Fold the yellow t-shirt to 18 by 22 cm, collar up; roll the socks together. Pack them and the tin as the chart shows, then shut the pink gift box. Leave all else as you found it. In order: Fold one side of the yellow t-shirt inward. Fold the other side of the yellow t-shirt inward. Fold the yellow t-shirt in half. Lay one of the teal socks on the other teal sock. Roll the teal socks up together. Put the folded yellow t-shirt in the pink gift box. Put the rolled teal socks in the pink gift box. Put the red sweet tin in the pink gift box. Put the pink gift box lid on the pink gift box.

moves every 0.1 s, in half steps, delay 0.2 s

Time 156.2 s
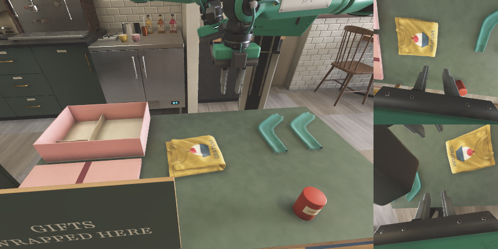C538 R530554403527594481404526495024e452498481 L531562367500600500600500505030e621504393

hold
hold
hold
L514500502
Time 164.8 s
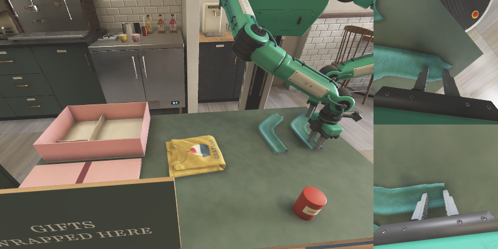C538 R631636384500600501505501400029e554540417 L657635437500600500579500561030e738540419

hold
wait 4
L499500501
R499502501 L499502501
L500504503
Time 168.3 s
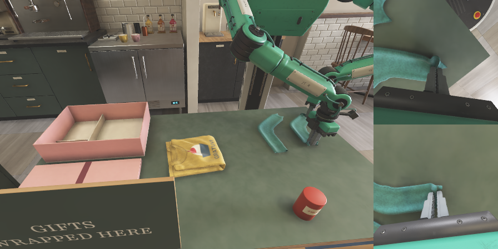C538 R631636387500600500506500400004e552540417 L654636435500600500579500561002e736541417

hold
hold
L501502501
hold
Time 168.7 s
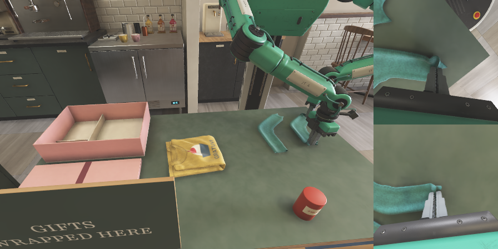C538 R631636387500600500506500400004e552540417 L654636435499600500579500561002e736541418

R497502503
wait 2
R497494503 L500496503
R497486503 L499486501
R499478504 L499478501
R499472504 L497472503499500499500
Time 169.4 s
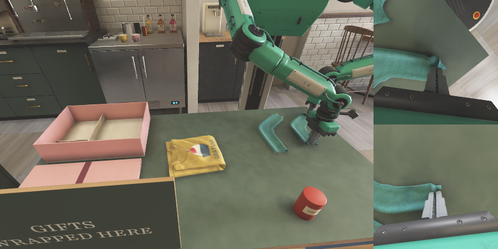C538 R630635387500600500506500400004e552540417 L655635435500600500579500561002e736540418

R496468502 L494468503
R494466503501500501500 L493466502
R492466503 L493466502
R490466505 L490466502
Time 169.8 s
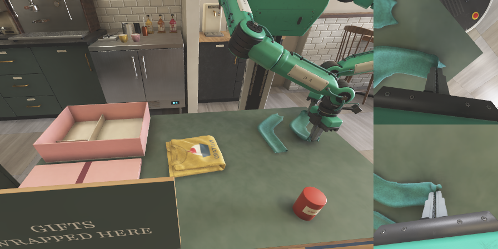C538 R630628387500600500506500400004e549536415 L654628436500600500579500561002e737538417

R490468505 L486466503
R486466503 L480466503
R476468502e479474491 L473468502500498497500
R466468501e469474492 L463468501
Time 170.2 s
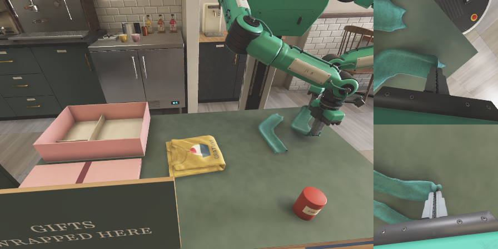C538 R628622388500600501506501400004e547533414 L652622436500600500579500561002e737537416

R458470498500498500500 L455472501
R452474498 L451476503500498500500
R452482498 L449484501
R453490500500498500500 L452492501500498500500
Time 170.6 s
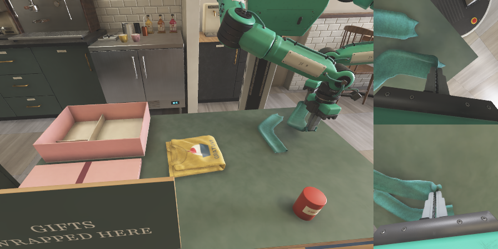C538 R621616387500600500507500400004e539528413 L643615436501600500579499562002e730539411

R456494500 L452496501
R456498500 L453498503500498500500e450514474
R455500501500498500500 L453500503
R455500501e468490505 L455500501500498500500
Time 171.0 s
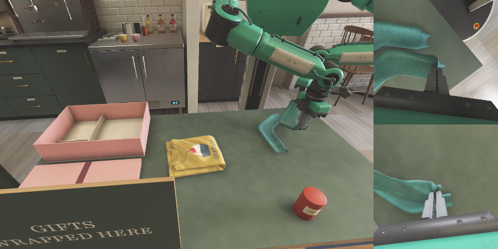C538 R611614387500600500508500400004e529526414 L632614436501600500578499563002e719544405

R456498500 L455498504
R458500501 L456500503
R459500503501498501500 L458500501499498501500
R460500501 L460500501
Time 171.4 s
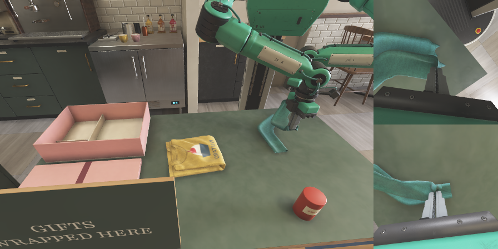C538 R600614386500600500509500400004e519523416 L621614436501600500577499564002e705548401

R463500501 L462502502500498500500
R466502501 L465502502
R470502499500498500500 L469500504
R475500501 L472500504
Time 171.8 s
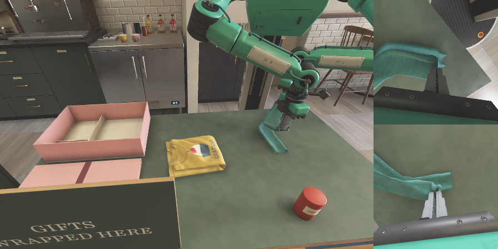C538 R592614386499600501510501400004e514523417 L614614436501600500576499565002e699550400

R479500502 L477502501500498500500
R483500503 L482502502
R490500502
hold
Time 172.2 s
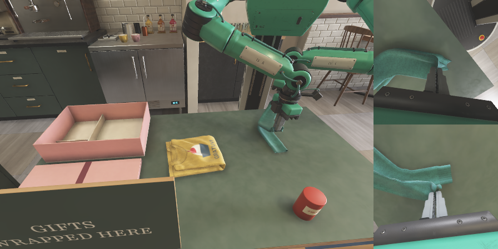C538 R587615386499600501510501401004e509523419 L608615436501600500575499566002e691553399

hold
hold
R500498503
hold
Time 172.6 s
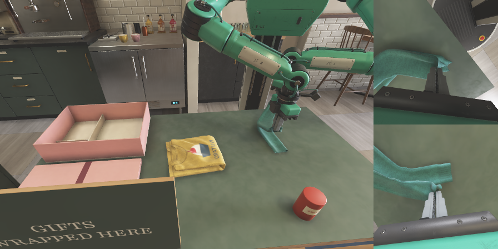C538 R586615386499600501510501401004e508523420 L608615436501600500575499566002e691553399

hold
hold
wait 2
R501502501499500499500 L501504501
R504508498 L504508498
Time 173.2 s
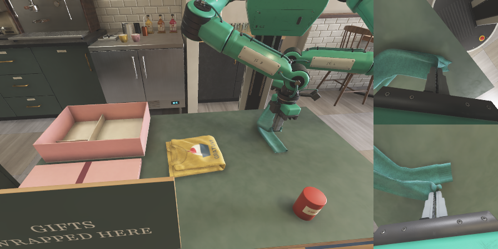C538 R586615386499600501510501401004e508523420 L608615436501600500575499566002e691553399

R507514498 L506514497
R508518500 L507518498
R510520498e514510497 L510520498
R510522498e518510495 L508522497
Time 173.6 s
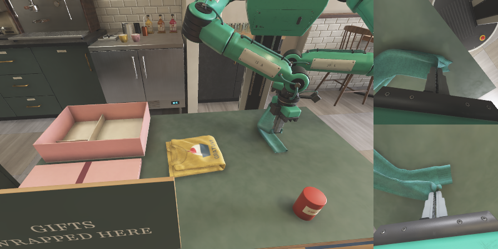C538 R587617386500600501511501401004e509524420 L608618435501600500575499566002e692553400

R508524497497500500500 L508526497499500501500
R508526497 L508526497
R510526498 L507528498
R508528500 L507528498
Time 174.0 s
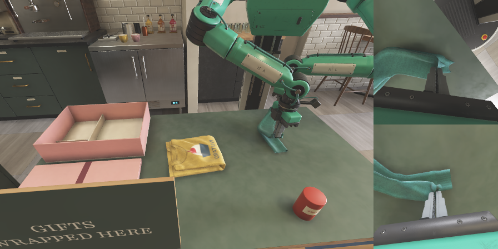C538 R589623385500600500510500401004e513527419 L610623434500600500576500566002e695554401

R507526498499498499500 L506526500
R504524498 L506524500
R504522501 L506522500
R504520501 L503520500
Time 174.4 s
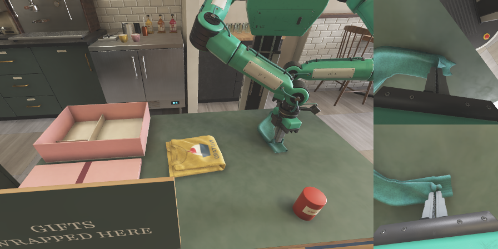C538 R591630384500600499511499401004e516532419 L612630433500600500576500566002e697556403

R503516500 L503516500
R503510500 L501512501
R501504501
hold
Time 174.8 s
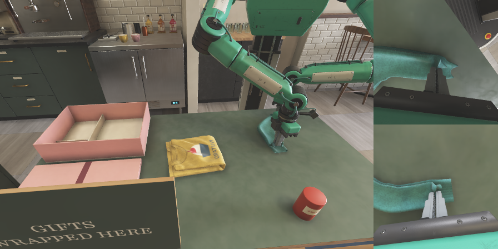C538 R592634384500600499511499401004e518534420 L613634433500600500576500565002e697557404

hold
hold
R497500497501502501510 L504498504499502499510
R498500493501502501518 L507498507499502499520
R500498492 L509498508500500500500
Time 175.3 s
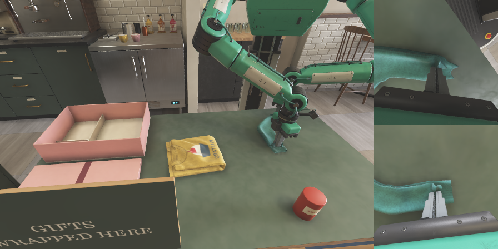C538 R592634384500600499511499401005e518535420 L613634433500600500576500565006e697558404

R501494490500500500508 L507498510500500500508
R501494490 L506496508500500500500
R501492493 L506494508
R500488497 L504488504
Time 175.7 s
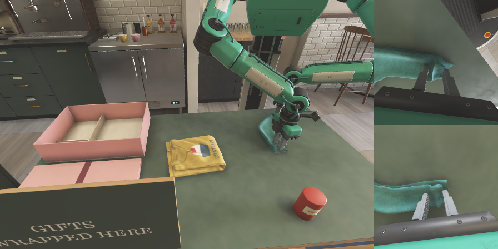C538 R592634381500600500510500401030e520535419 L615634435500600500576500565030e699557405

R499480501 L501480501
R499478504e496484496 L499476501
R499478504e497484494 L499478501500500500497
R500486503 L499488501
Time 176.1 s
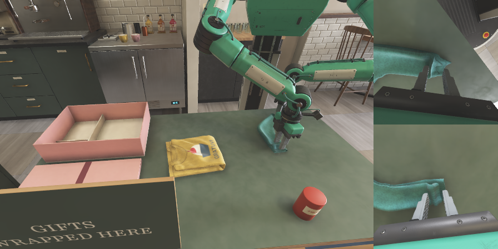C538 R592631380500600500510500401030e519534419 L616631435500600500576500565030e700557405

hold
L499498501
hold
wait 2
R490484505501500496500
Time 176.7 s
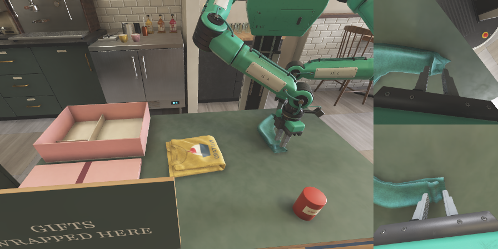C538 R592629380500600500510500401030e519531418 L615629435500600500576500565027e700556404

R482468508501500493500
R472456509500500492500
R468452514500500489500
R461450515502502486500
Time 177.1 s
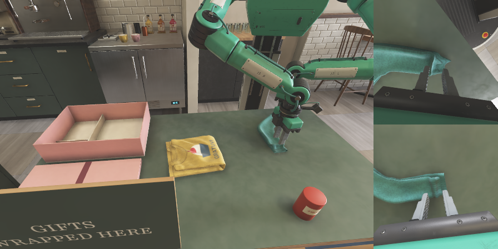C538 R589623382504600500510500401030e512528420 L615629435500600500576500565027e700556404

R455456518504502484500
R450468521501502482500e425484539
R446480528502502477500
R443484537504502476500
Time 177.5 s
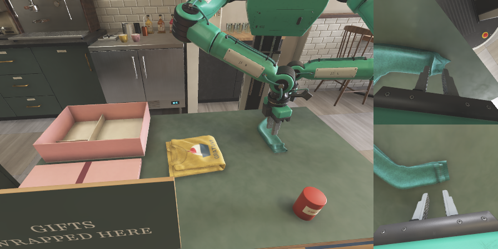C538 R580615384514599501509500400030e500525425 L615629435500600500576500565027e700556404

R440486543502502474500
R440488548504502473500
R441490554504502473500
R445490555502500477500e434498581
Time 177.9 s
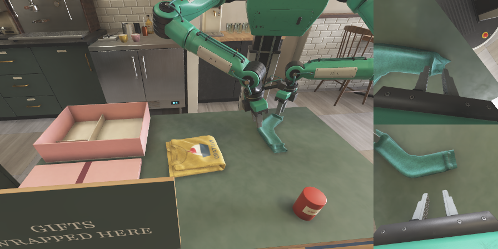C538 R566611394535594502507500400030e477524443 L615629435500600500576500565027e700556404

R446492557504500479500e444498579
R451494552502502480500e453498576
R456496549501502482500
R466496542502500486500
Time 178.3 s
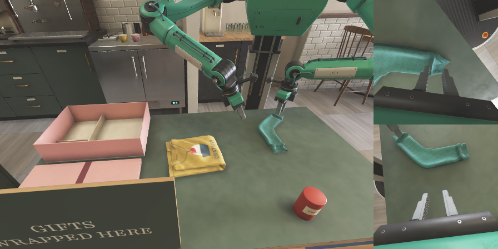C538 R554610405549587503507500400030e466524458 L615629435500600500576500565027e700556404

R473496532503500489500
R486496517
hold
hold
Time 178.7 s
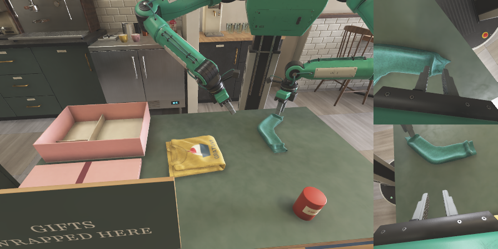C538 R547609413558582503506500400030e458524472 L615629435500600500576500565027e700556404

hold
hold
R503500503
R504500501
hold
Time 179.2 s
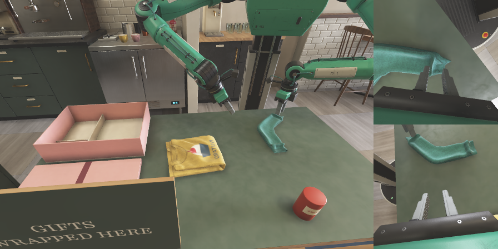C538 R547609413557582504506500400030e458524472 L615629435500600500576500565027e700556404

hold
hold
L503506503500500500510
L504514501
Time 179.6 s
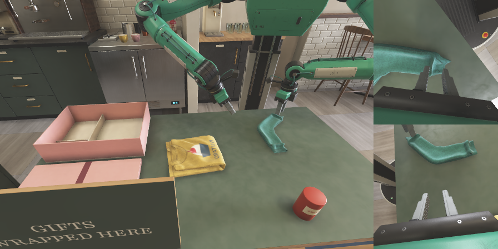C538 R547609413557582504506500400030e459524472 L615629435500600500576500565027e700556404

L504518501
L503522503
L501520501
L500514500
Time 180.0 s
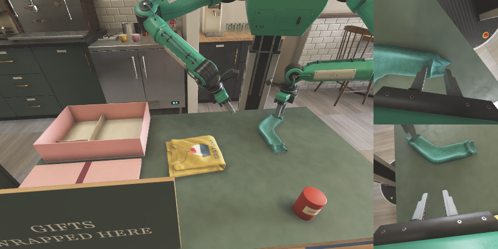C538 R547609413557582504506500400030e459524472 L616633435501600500576500565037e700557405

L501508501
hold
L501500501
hold
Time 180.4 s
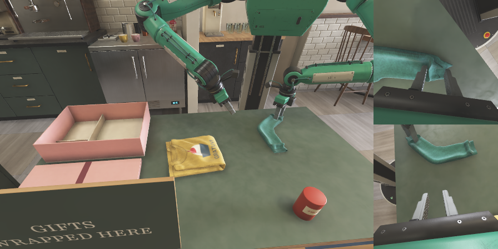C538 R547609413557582504506500400030e459524472 L615635435500600500576500565037e700558406

hold
hold
hold
L504500501
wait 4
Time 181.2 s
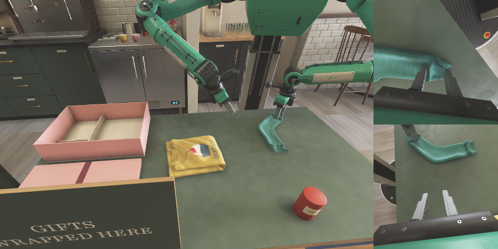C538 R547609413557582504506500400030e459524472 L616635435500600500576500565037e700558406

L501502501
hold
hold
L501502501
hold
L501502501
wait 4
L501504501
L499504499500500500497
L496502496
L493502493500500500497
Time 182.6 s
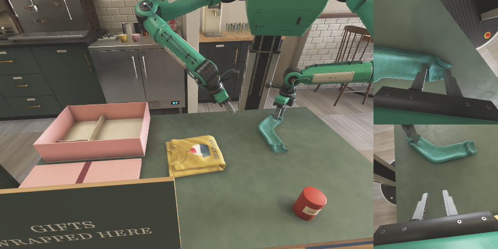C538 R547609413557582504506500400030e459524472 L616636435500600500576500565037e700558406

L494502495
L496502496500500500497
L496502496
L496502496501500499497
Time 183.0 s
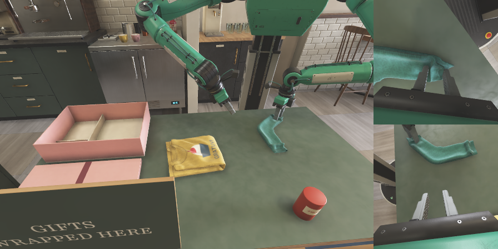C538 R547609413557582504506500400030e459524472 L614636434500600499576501565028e699558405

L494504495
L496502496500500500497
hold
L501504501500500500497
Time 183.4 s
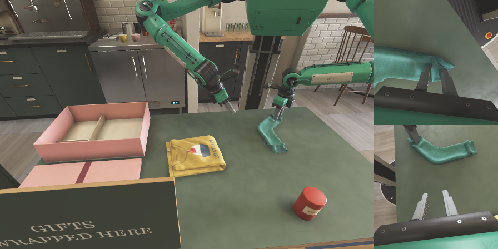C538 R547609413557582504506500400030e459524472 L613636433500600500576500565021e698558405

hold
L501502501500500500497
hold
L503502503500500500497
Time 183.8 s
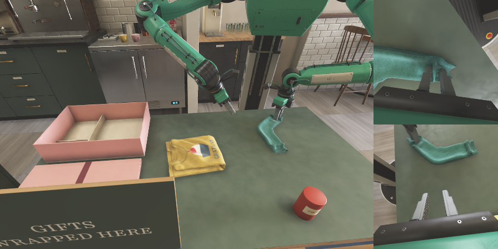C538 R547609413557582504506500400030e459524472 L613636432500600500576500565016e698558405

hold
L503504503500500500497
hold
L503502503501500499497
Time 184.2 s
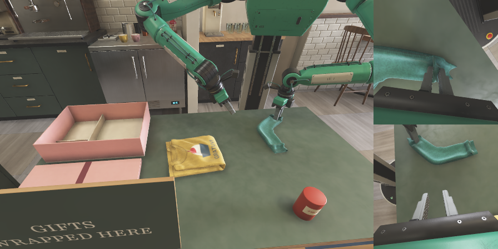C538 R547609413557582504506500400030e459524472 L613636432500600499576501565010e698558405

hold
hold
L503504503
L503504503500500500497
hold
